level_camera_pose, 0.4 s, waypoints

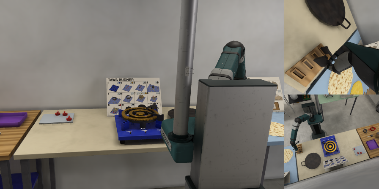R 637 515 1508, 32 89 -34, -15 40 90, 0, tips 15 35 124, 17 54 125, 6 45 63. Base. Camera 1464, 1 26 97, 100 -3 0
R659629627532589466485540590000t500500500i500500500m500500500 B500500500

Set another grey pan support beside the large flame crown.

R651608626532589466485540590000t502510497i502487495
